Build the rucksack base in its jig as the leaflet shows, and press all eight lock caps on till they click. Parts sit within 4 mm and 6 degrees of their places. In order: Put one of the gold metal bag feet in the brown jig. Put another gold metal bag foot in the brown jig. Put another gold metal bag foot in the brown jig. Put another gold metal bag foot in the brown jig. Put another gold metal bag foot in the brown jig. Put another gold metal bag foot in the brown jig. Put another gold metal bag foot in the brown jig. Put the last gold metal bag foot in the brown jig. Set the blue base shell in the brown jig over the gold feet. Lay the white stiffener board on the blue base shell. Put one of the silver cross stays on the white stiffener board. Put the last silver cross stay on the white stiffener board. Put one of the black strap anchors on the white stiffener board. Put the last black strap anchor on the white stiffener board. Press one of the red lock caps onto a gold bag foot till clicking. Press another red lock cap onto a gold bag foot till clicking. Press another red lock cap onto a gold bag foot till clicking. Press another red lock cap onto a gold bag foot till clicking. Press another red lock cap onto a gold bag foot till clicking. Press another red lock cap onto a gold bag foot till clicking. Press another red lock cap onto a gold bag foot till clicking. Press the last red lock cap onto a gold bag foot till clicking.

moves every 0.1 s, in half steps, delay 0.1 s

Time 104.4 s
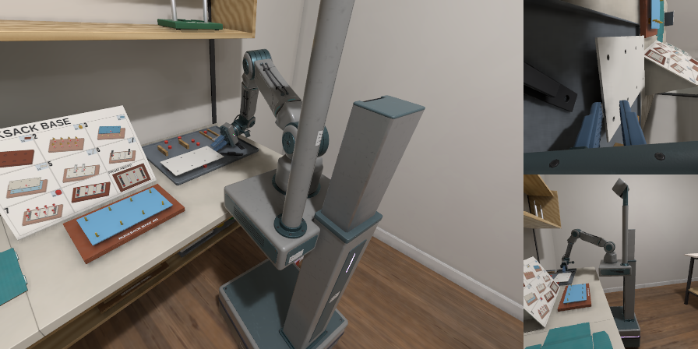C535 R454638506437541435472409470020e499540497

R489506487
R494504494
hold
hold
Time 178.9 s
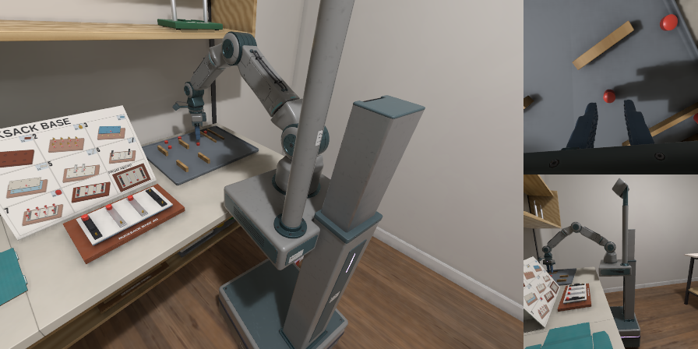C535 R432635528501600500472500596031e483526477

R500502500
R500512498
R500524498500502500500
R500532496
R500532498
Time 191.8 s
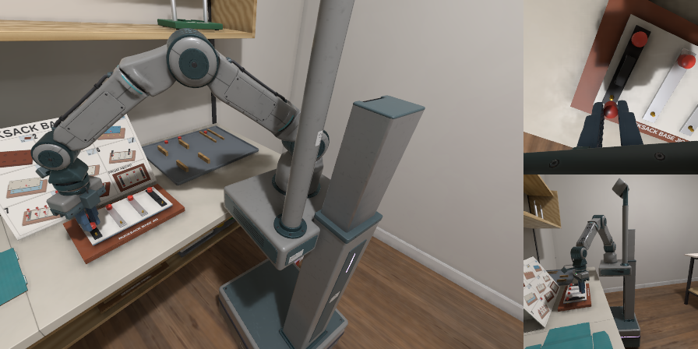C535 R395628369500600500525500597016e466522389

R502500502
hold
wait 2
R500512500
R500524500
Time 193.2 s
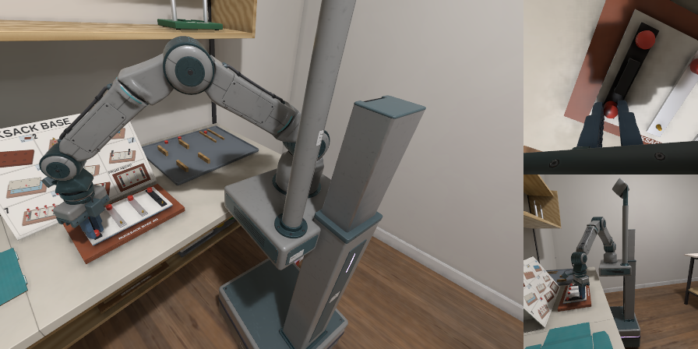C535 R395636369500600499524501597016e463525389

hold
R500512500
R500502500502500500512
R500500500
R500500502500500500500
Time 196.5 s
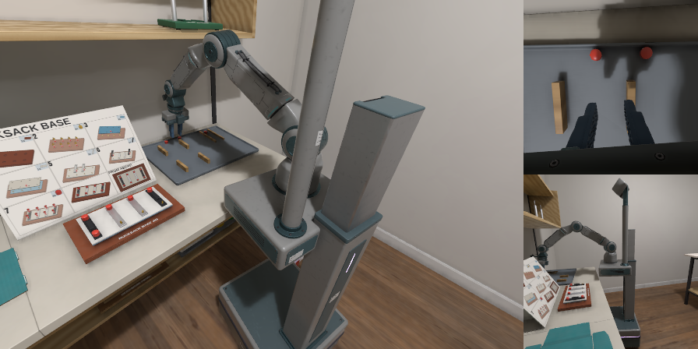C535 R407630522486598512565500576031e471527464

R490518575504508502500
R493526544
R497520518
hold
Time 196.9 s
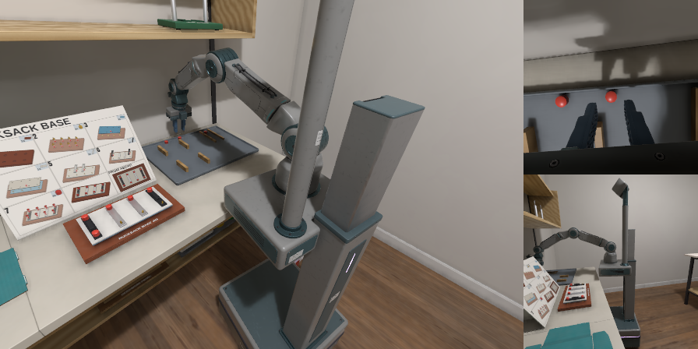C535 R406633539486598514570499572031e470540473

hold
hold
hold
hold
R498512498
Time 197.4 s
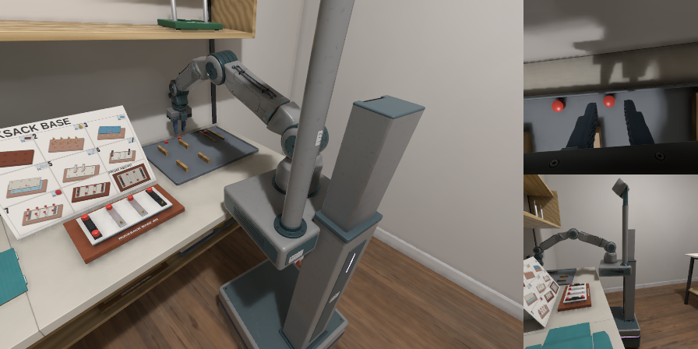C535 R406634540486598515570499572031e470541474

R496526498500500502500
R498536498
R500536498
R500532498
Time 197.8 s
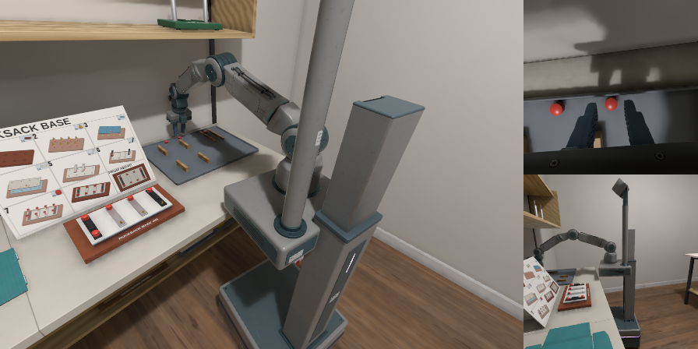C535 R405639540485598515570500572031e469543474

R500524500
R500514500
R502506500
hold
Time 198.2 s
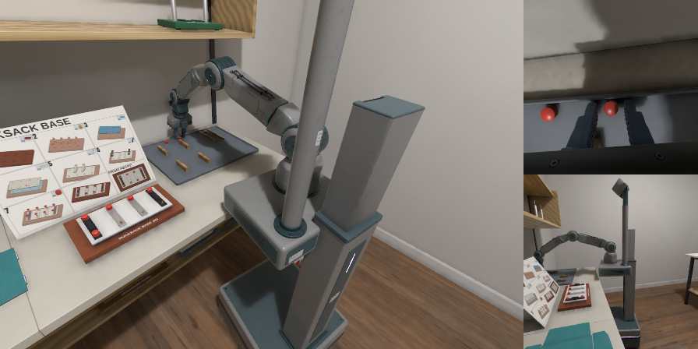C535 R405644540485598515570500572031e469546475

R500500500500500500469
hold
hold
hold
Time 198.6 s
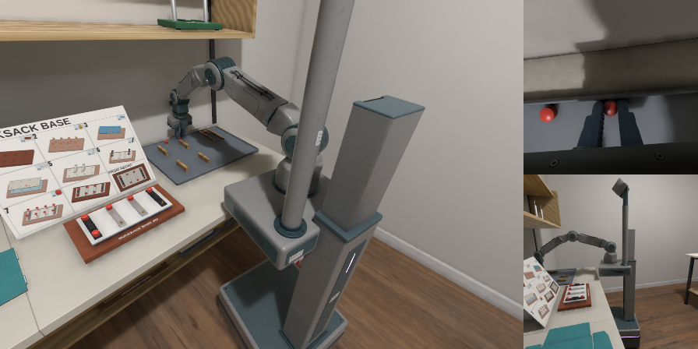C535 R405644540485598515570500572016e469546475

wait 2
R500474500
R502450496
R505432466
R507436432
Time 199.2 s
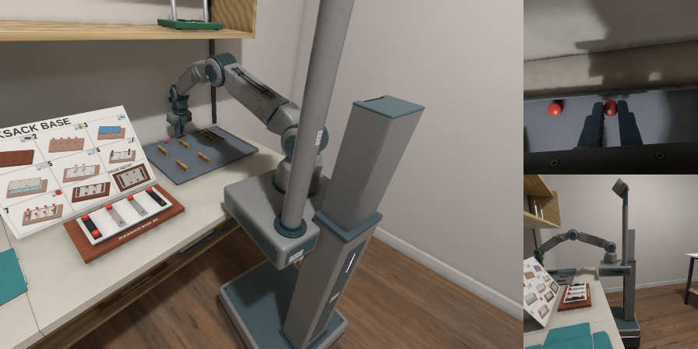C535 R405638539485598515570500572016e469543474

R508456398
R511482379
R510496368
R508496368498500498500
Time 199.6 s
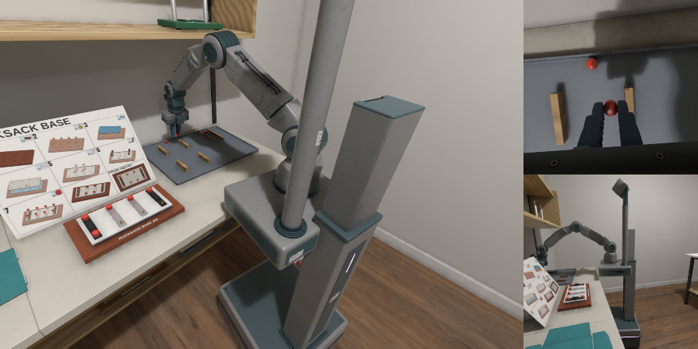C535 R407630517484598515570500572016e471526462

R508494368
R508494370e500456416
R508494368
R506492368
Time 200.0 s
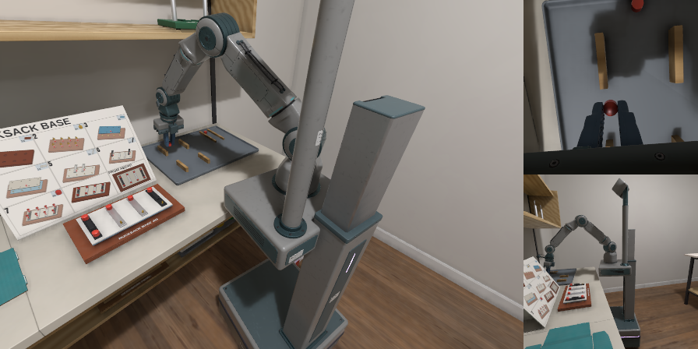C535 R408629490485598514570500572016e471515446

R506492370
R504492370
R504492368
R502492368
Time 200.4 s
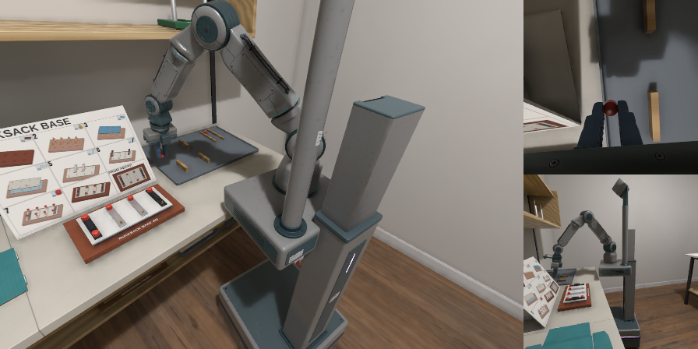C535 R409628463485598514570500572016e472508428

R502492370
R500492370
R500492370
R500494370
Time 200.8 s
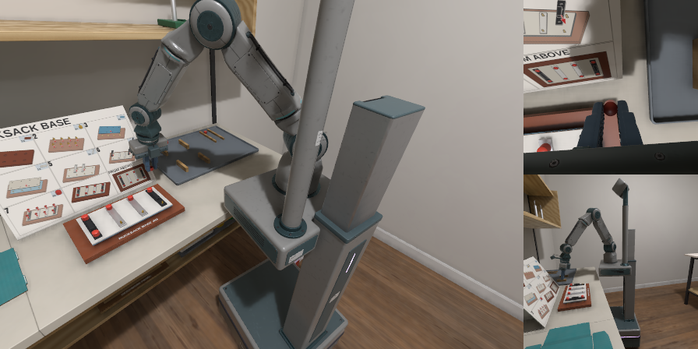C535 R409626436485598514570500572016e475505411

R498494369
R496494369
R496494369
R496496371
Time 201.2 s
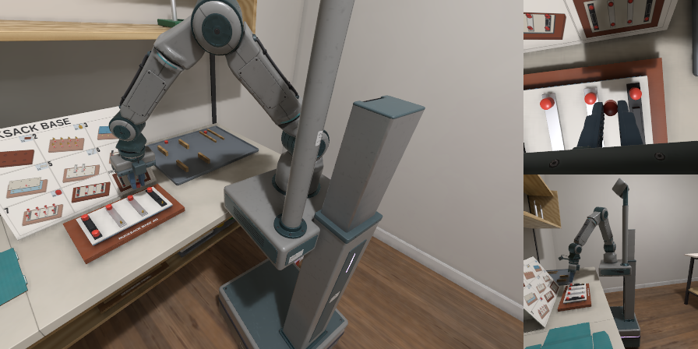C535 R408625409485598514570500572016e479505396

R495500379
R496504393
R498514426
R497522458
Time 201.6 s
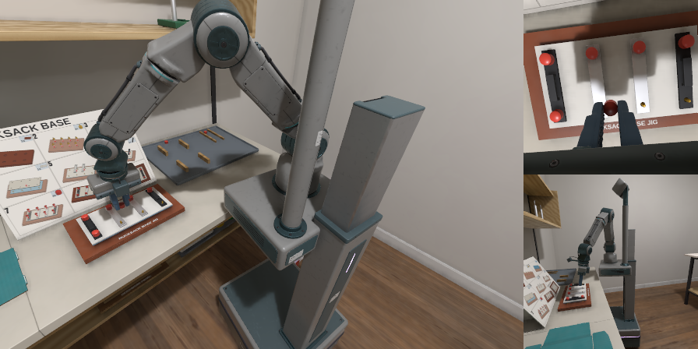C535 R407625385485598515570500572016e481509382

R497518484
hold
hold
R502500500
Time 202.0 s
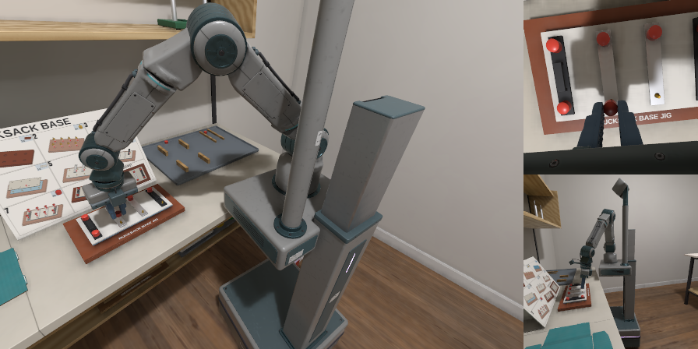C535 R406628381485598514570500572016e480511379

R502502500
R502514500
R500526500
R500530500500500498500
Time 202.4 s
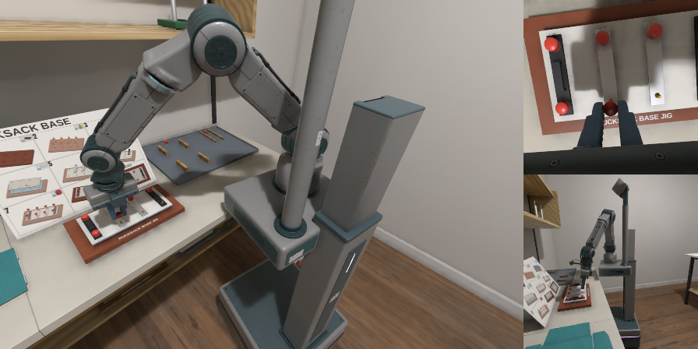C535 R406630381485598514570500572016e480512379

R500526500
R502524500
R502526500
R500524500
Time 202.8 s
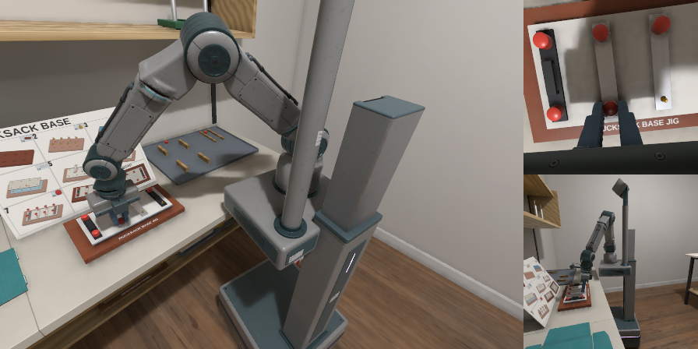C535 R406635381485598514570500572016e477515378

R502528500
hold
R502526500
hold
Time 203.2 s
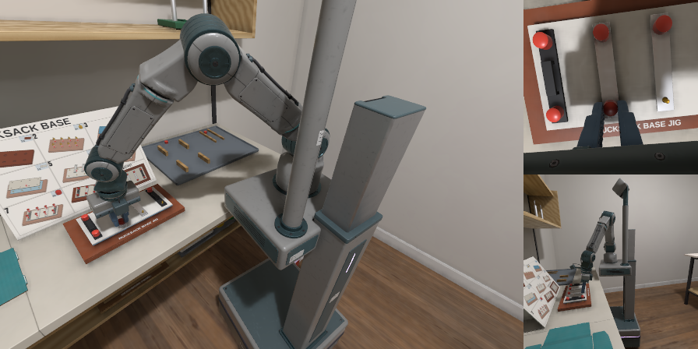C535 R406635381484598515570500572016e477516377

hold
R502514500
R502504500500500498512
R502502500
hold
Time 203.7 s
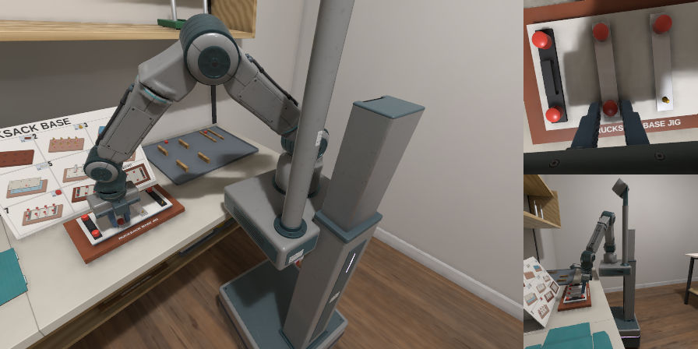C535 R406636381485598515570500572028e477516377

hold
R500494502
R499478510
R502462528
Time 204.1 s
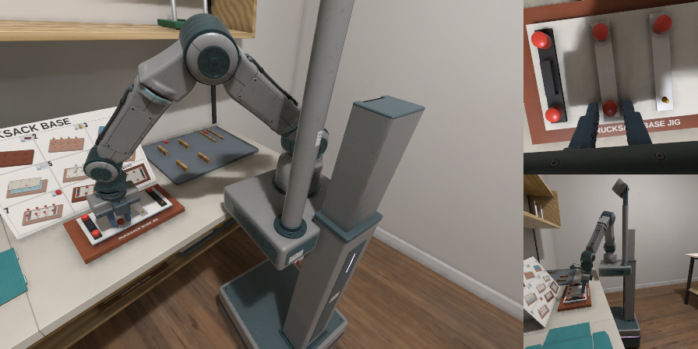C535 R406635381485598515570500572028e477516377

R504468573
R509486615
R509498639
R509500641
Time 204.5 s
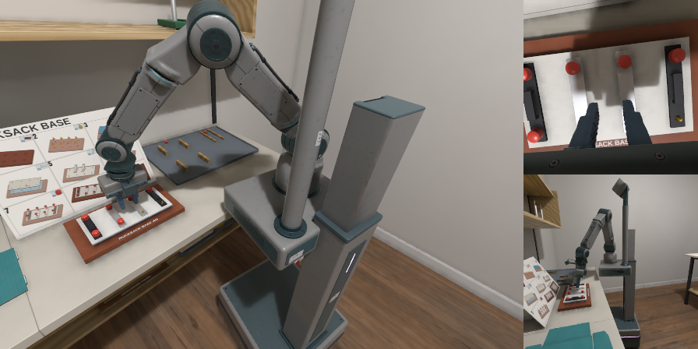C535 R408630398485598515570500572028e478510385

R509500639
R507498641e486490579
R505498641e486496581
R501498641e485500585
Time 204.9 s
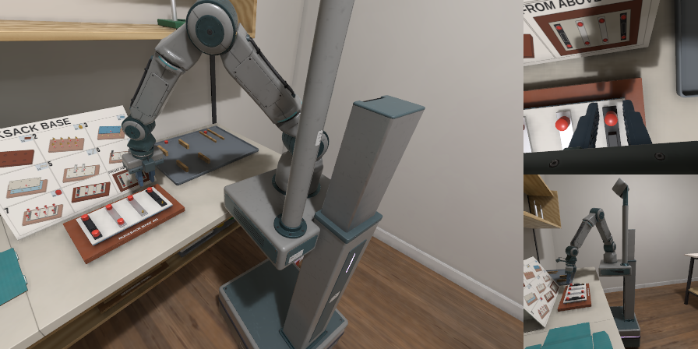C535 R410630428485598515570500572028e475507402

R497500640e487506587
R493500640500500498503e487512587
R489500640e487518587
R485498639500500500500e487522587
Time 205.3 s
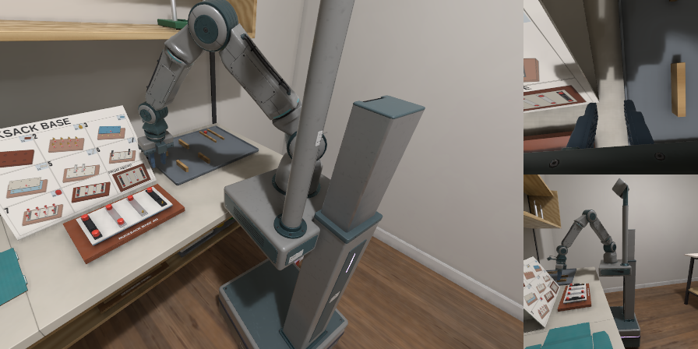C535 R409630456486598514570499572031e472508420

R481500639e487528585
R475500639e486536583
R470500636e484546583
R464500634e482556581
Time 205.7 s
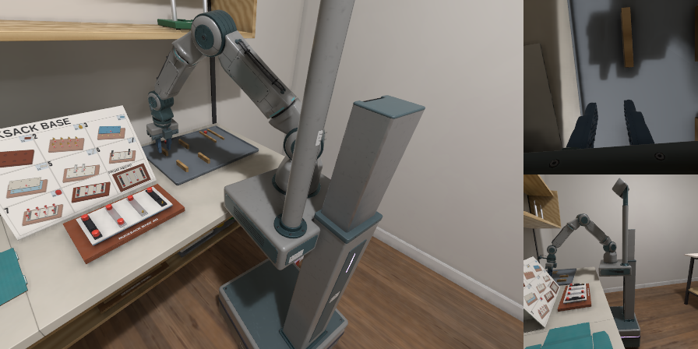C535 R405630485486598514570499572031e470514438

R458500633e480568579
R454502631e480578577
R457504621e480586573
R462508603e483586563
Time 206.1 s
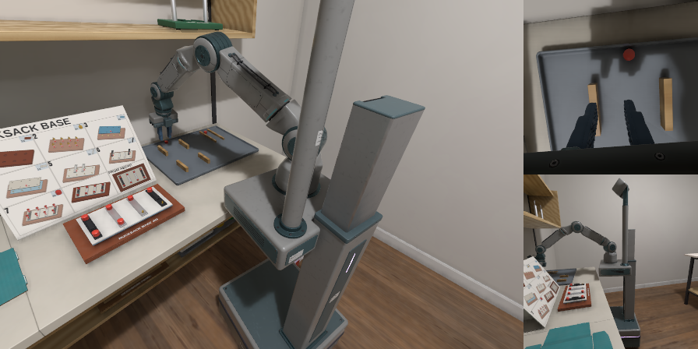C535 R397630512487598514570499572031e466527455

R472518572e486574547
R483526543500500502500e490556529
R493520517
hold
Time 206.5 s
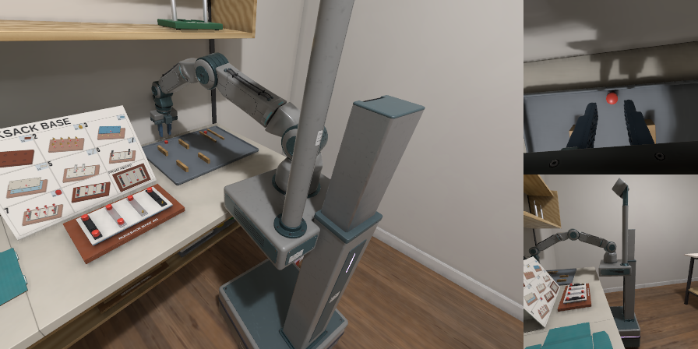C535 R392634526487598514569500572031e463543465

hold
hold
hold
hold
R500512500
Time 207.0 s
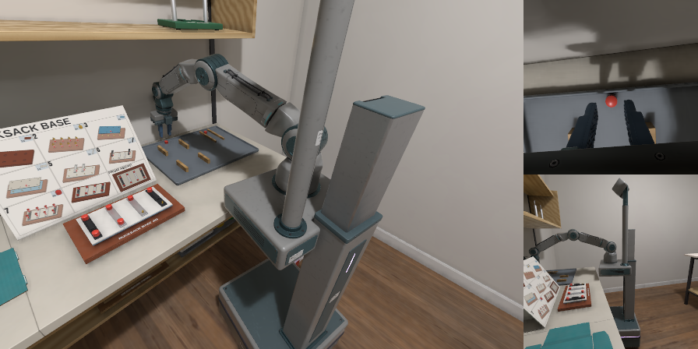C535 R392634526486598514569500572031e463544466

R500524500
R502534500502500502500
R502534500
R502532500
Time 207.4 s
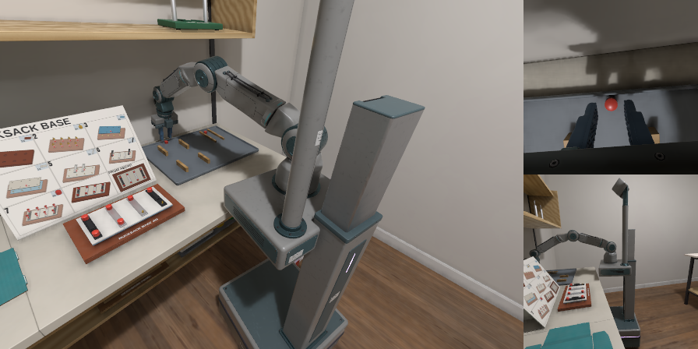C535 R392639526485598515569500572031e462545466

R500526500
R500514502
R500504500
hold
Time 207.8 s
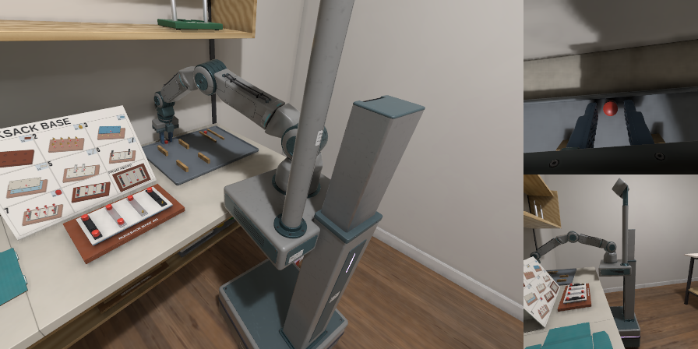C535 R392644526485598515569500572031e462548466

R500500500500500500469
hold
hold
hold
hold
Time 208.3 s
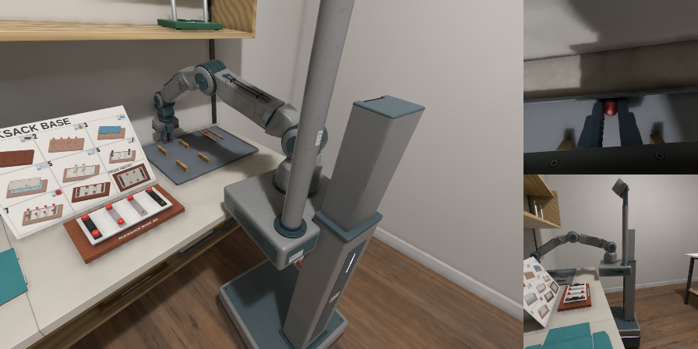C535 R392644526485598515569500572015e462548466

hold
R500474500
R502450494
R515432467
R527438432
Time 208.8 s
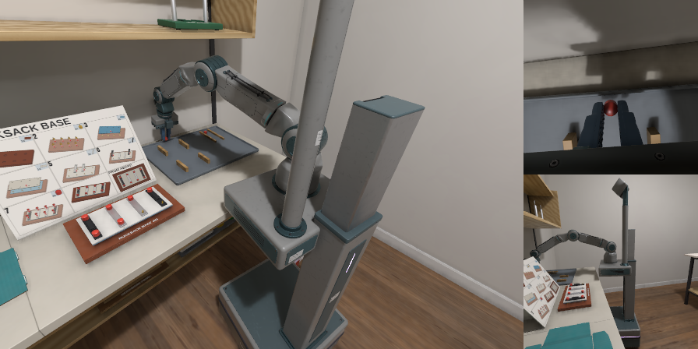C535 R393637525485598515570500572015e463545466

R538458399
R543484381
R544498373498500498500
R542500371
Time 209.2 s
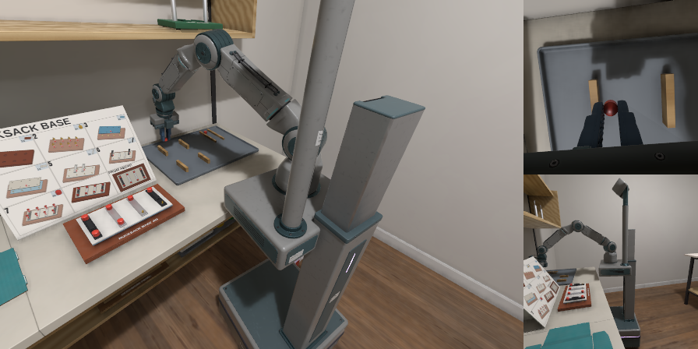C535 R400630504484598515570500572015e467525454

R538498369
R534498368
R530496368
R526496368
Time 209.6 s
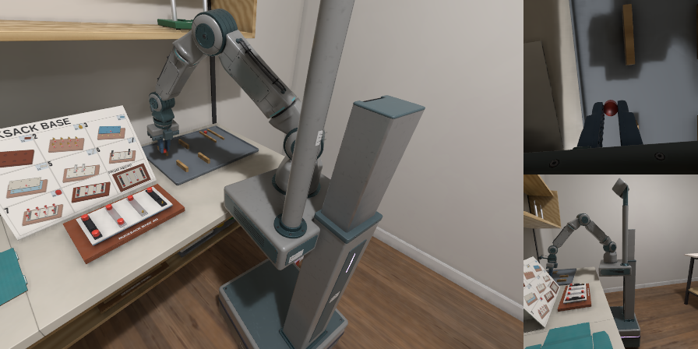C535 R407630477485598515570500572015e470513438

R524494367
R522494369
R520492367
R518492367
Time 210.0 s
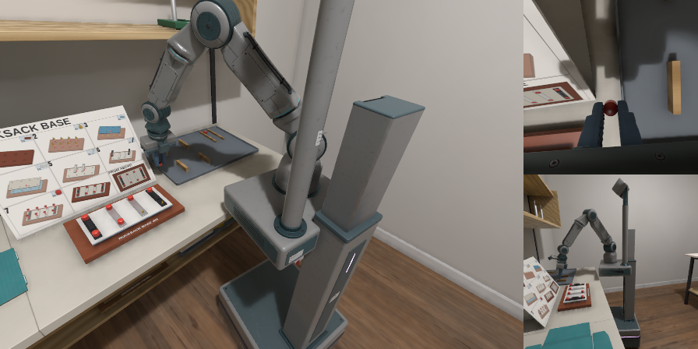C535 R412629450485598514570500572015e474506421

R516490367
R516488369
R516488367
R514488369
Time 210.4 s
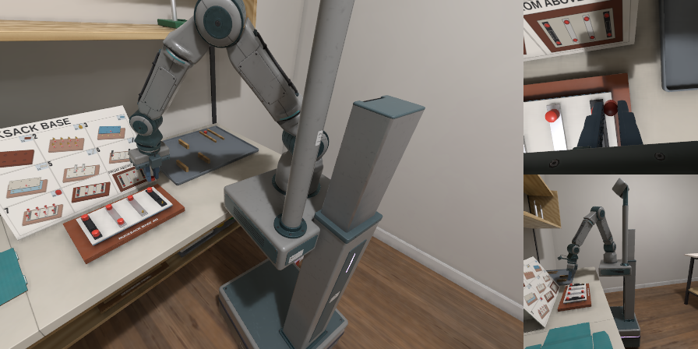C535 R415627422485598514570500572015e479503404

R511490377
R511494388
R510508421
R506520452
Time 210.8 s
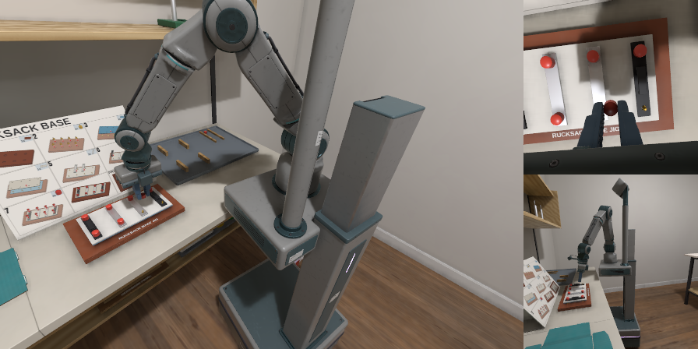C535 R417625398485598514570500572015e485503389

R502518480
hold
hold
hold
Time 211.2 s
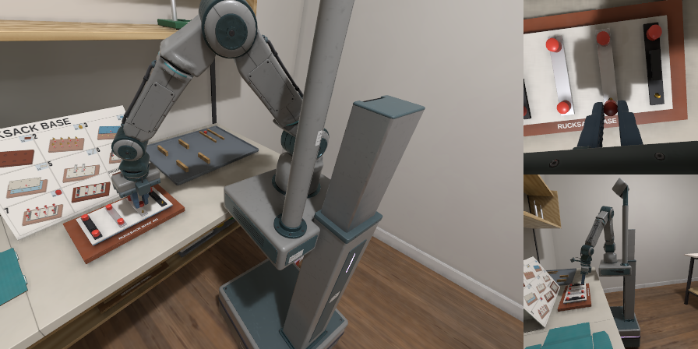C535 R417628394485598514570500572015e485505385

R498514502
R498526502
R500530502
R502526500
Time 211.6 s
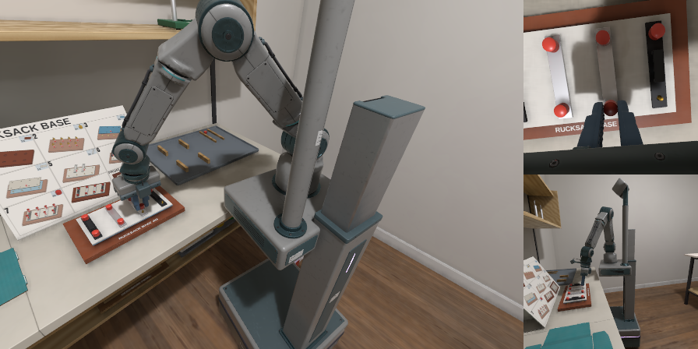C535 R417631394485598514570500572015e483506385

R502524500
R500526500
R500524500
R500528500
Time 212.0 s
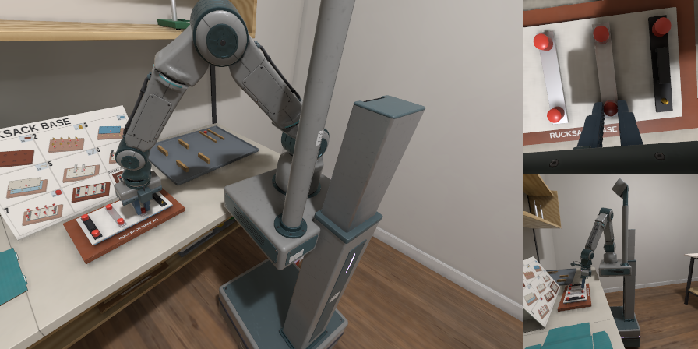C535 R417635394485598514570500572015e480508384

hold
hold
hold
R500514502
R500504500500498496513
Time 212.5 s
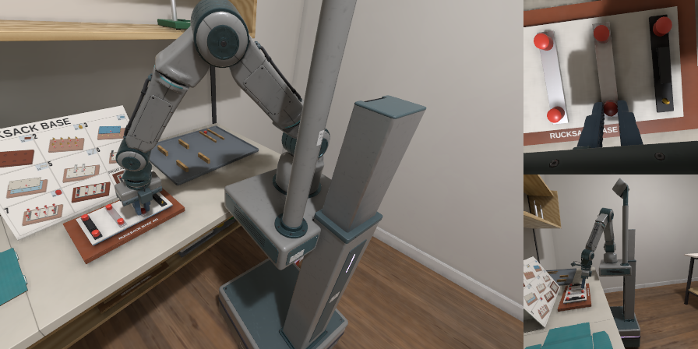C535 R417635394484598515570501572015e480509383

R500502500
hold
hold
hold
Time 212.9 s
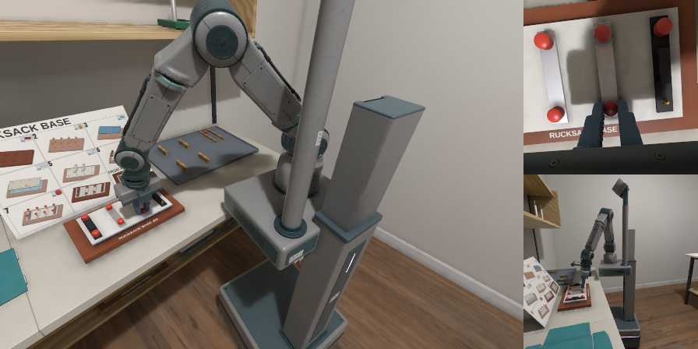C535 R417635394485598515569500572028e480509384

hold
R502494502
R501478510500498500500
R502464526498494500500
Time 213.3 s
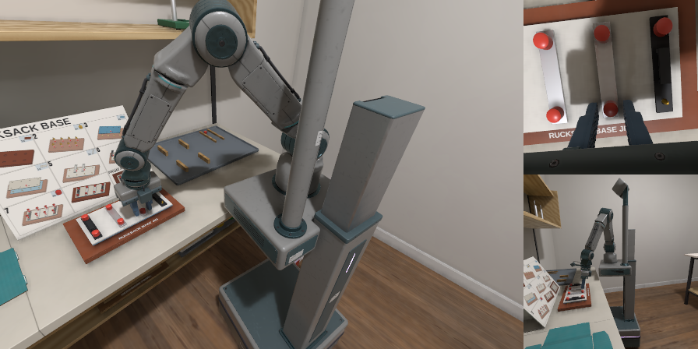C535 R417635394486598515569499572028e480509384

R505470569498482498500
R508488609498472498500
R510500633496466496500
R512500635496464496500
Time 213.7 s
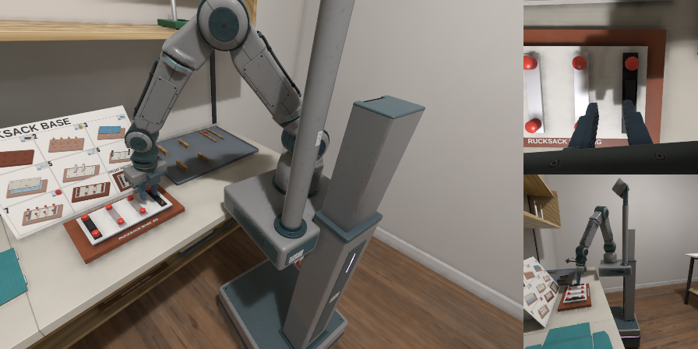C535 R418630410485598511558500582028e481503395

R512498633498464496500
R512500633498464496500
R510500635498464496500
R512500637498464496500e508508607
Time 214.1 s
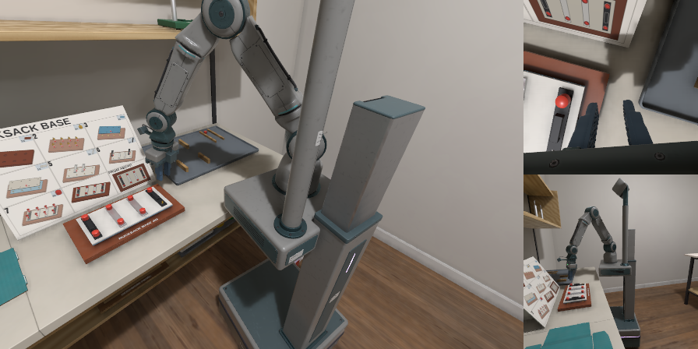C535 R421630437486599505535500594028e480501420

R512500635498464496500
R512500635500464496500
R512502637500464494500
R512500635500464494500
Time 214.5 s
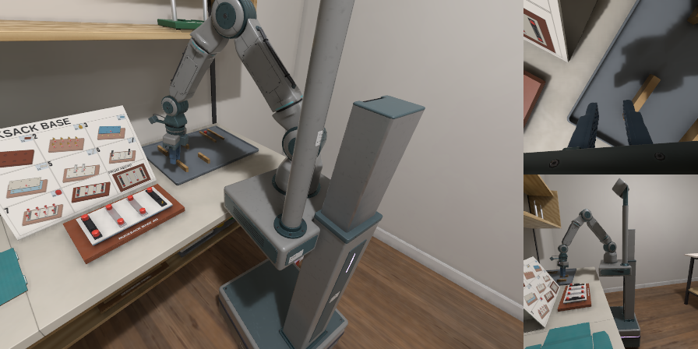C535 R424630465488599501510500600028e482503442

R512500635500464496500
R512500635500464496500
R514502635502464496500
R512502635502464496500
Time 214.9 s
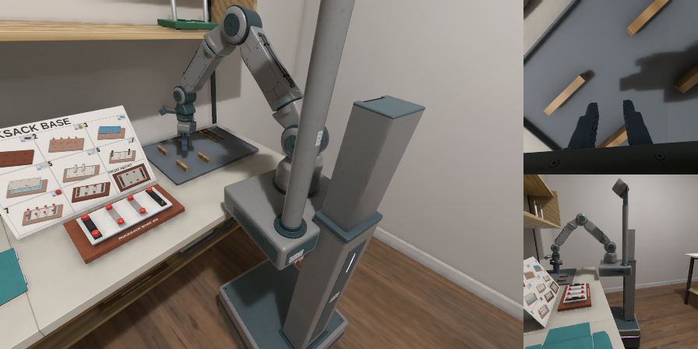C535 R427630494492600499484500599028e486510461

R512500635502464496500
R512500637502464496500
R512502637504464496500
R512502635504464496500
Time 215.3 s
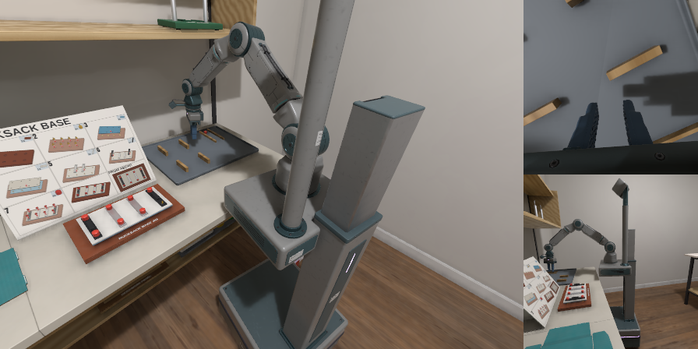C535 R430630522496600498459500591028e489520477

R512500635504466496500
R512500635504466496500
R510504627504466498500
R507508613504470498500
